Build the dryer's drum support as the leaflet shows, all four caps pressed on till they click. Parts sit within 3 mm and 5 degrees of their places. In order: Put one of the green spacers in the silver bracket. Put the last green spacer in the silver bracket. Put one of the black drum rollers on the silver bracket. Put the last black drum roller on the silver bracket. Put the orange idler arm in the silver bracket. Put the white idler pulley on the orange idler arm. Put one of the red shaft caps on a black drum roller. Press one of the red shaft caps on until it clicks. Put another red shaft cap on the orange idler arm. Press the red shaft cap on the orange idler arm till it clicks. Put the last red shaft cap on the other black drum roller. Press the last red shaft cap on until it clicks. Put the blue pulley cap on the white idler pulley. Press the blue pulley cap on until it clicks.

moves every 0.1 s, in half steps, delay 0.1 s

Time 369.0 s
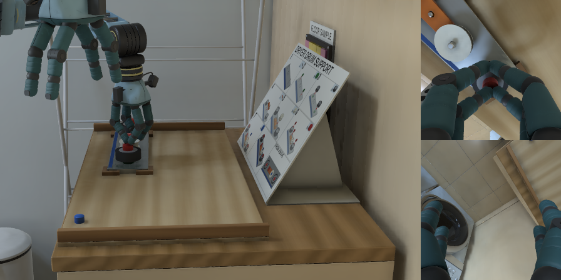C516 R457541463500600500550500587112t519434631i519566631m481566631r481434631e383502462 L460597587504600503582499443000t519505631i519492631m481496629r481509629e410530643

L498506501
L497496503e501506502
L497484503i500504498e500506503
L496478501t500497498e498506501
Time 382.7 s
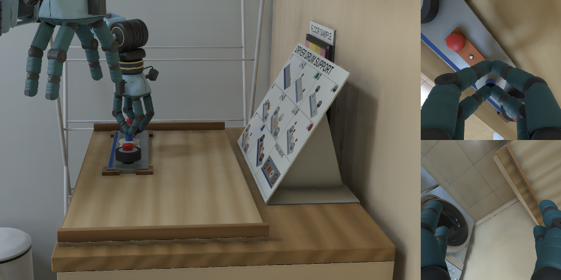C516 R457541463500600500550500587112t519434631i519566631m481566631r481434631e383502462 L459597606503600503582499443000t519507631i519495631m481494630r481506631e395528648

L497522500i500505498e503508500
L497510500t500498499
L497498500m500505499
L497486500
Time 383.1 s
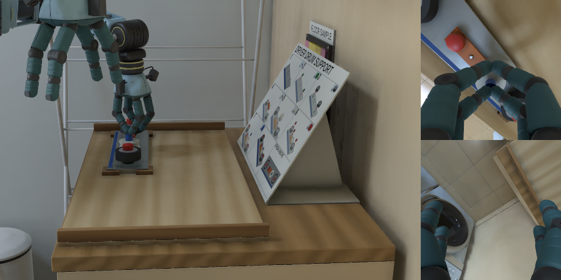C516 R457541463500600500550500587112t519434631i519566631m481566631r481434631e383502462 L459597606503600503582500443000t519507631i519495631m481494630r481507631e395529648

L497482500i500504498
Lr500495498
L493488498
hold
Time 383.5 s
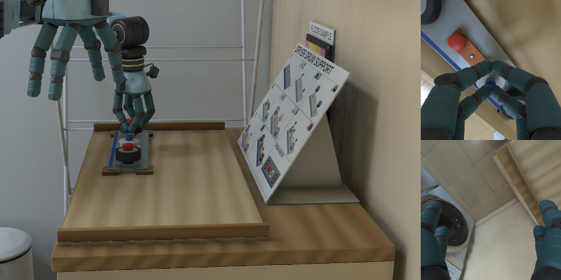C516 R458541463500600500550500587112t519434631i519566631m481566631r481434631e383502462 L459596606503600504582500443000t519508631i519495631m481493631r481506631e395529648

hold
hold
hold
Lm500505498
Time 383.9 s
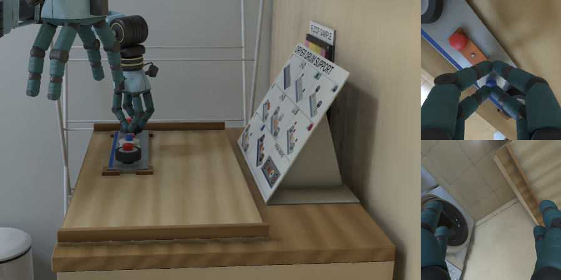C516 R458541463500600500550500587112t519434631i519566631m481566631r481434631e383502462 L458595606503600504582500443000t519508631i519495631m481493631r481506631e395529648

L497488500t500502500i500500499m500501499r500500499
L496472498t500516502i500484502m500485502r500516502
L490446498t500530502i500466502m500467501r500533501
L479424497t500534500i500463500m500463500r500537500
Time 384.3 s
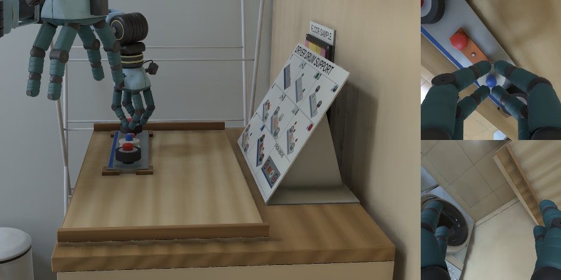C516 R458541463500600500550500587112t519434631i519566631m481566631r481434631e383502462 L458593606503600504582500443011t519516632i519489632m481488632r481512632e394529648

L465408496t500523498r500527498e473504505
L449404494t500511498m500486498r500514498e466508506
L444414494r500505499e469510504
L449430494i500498500m500499499
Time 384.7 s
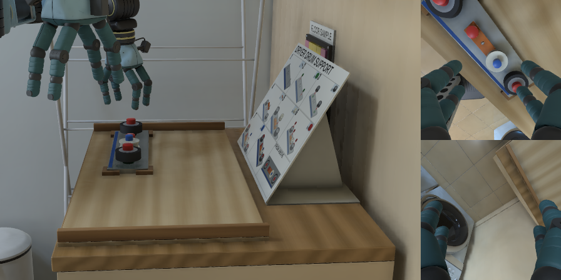C516 R458541463500600500550500587112t519434631i519566631m481566631r481434631e383502462 L453578606504600504582499443071t519544631i519457631m481456632r481543631e390529649

L462452496
hold
Lt500499500i500501500m500501500r500499500
hold
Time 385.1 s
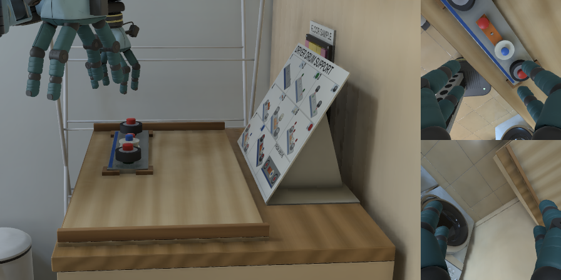C516 R458541463500600500550500587112t519434631i519566631m481566631r481434631e383502462 L448571605503600504582500443072t519544631i519456631m481456631r481544631e386530649

hold
hold
hold
hold
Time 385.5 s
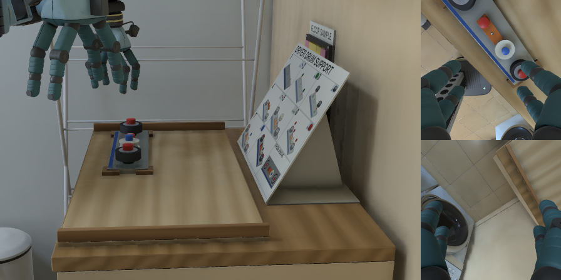C516 R458541463500600500550500587112t519434631i519566631m481566631r481434631e383502462 L447571605503600504582500443071t519543631i519456631m481457631r481543631e386530649

L497498500
hold
hold
hold
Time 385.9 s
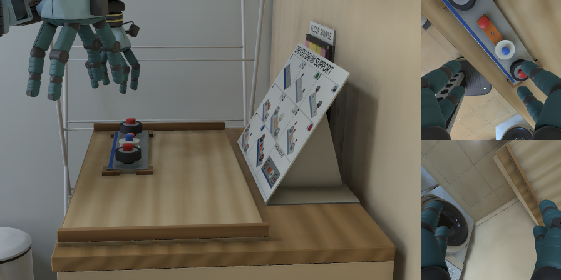C516 R458541463500600500550500587112t519434631i519566631m481566631r481434631e383502462 L447571605503600504582500443071t519543631i519456631m481457631r481543631e386530649

done
